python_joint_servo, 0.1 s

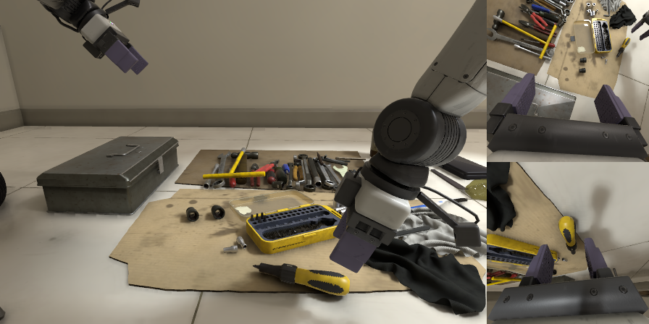R joints -26 22 -43 58 29 -5 -43, -1 -214 83, 17 32 -93, -88 48 0, 50. L joints 2 6 -9 85 48 -86 93, 389 113 328, -8 -66 -75, -100 5 6, 94. Torso joints 24. Base. Camera -337 -18 322, 94 -14 -31, -15 -99 -1
right.servo_j([-0.450, 0.392, -0.752, 1.020, 0.504, -0.086, -0.743])
right.gripper.move(0.050)
left.servo_j([0.030, 0.108, -0.152, 1.490, 0.841, -1.504, 1.632])
left.gripper.move(0.094)
torso.move(0.024)
base.move(0.000, 0.000, 0.000)

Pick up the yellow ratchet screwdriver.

right.servo_j([-0.396, 0.364, -0.807, 0.931, 0.527, -0.047, -0.733])
right.gripper.move(0.044)
left.servo_j([0.032, 0.109, -0.151, 1.489, 0.842, -1.505, 1.631])
